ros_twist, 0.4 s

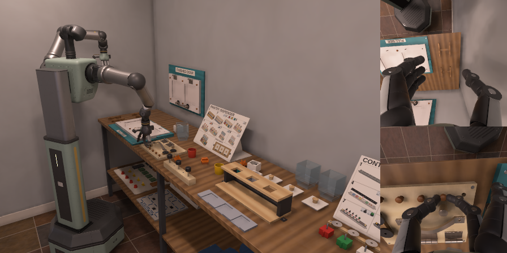R 183 -471 852, 0 0 -100, 49 87 0, 9, tips 0 -15 144, 23 94 136, 0 12 146, -23 93 137. L 577 190 1272, -1 0 -100, 63 77 -1, 76, tips 0 48 145, 23 -46 147, 0 -46 146, -23 -46 147. Base. Camera -1370 -1562 1619, 85 42 -32, 44 -90 0

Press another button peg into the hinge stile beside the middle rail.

right_twist: {linear: {x: 0.001, y: 0.000, z: 0.035}, angular: {x: 0.00, y: 0.00, z: 0.00}}
right_gripper: {position: 0.000}
right_thumb: {thumb_x: 0.000, thumb_y: 0.000, thumb_z: 0.000}
right_index: {index_x: 0.000, index_y: -0.021, index_z: 0.011}
right_middle: {middle_x: 0.000, middle_y: 0.000, middle_z: 0.000}
right_ring: {ring_x: 0.000, ring_y: -0.021, ring_z: 0.012}
left_twist: {linear: {x: 0.000, y: 0.000, z: 0.000}, angular: {x: 0.00, y: 0.00, z: 0.00}}
left_gripper: {position: 0.076}
left_thumb: {thumb_x: 0.000, thumb_y: 0.000, thumb_z: 0.000}
left_index: {index_x: 0.000, index_y: 0.000, index_z: 0.000}
left_middle: {middle_x: 0.000, middle_y: 0.000, middle_z: 0.000}
left_ring: {ring_x: 0.000, ring_y: 0.000, ring_z: 0.000}
cmd_vel: {linear: {x: 0.000, y: 0.000}, angular: {z: 0.000}}
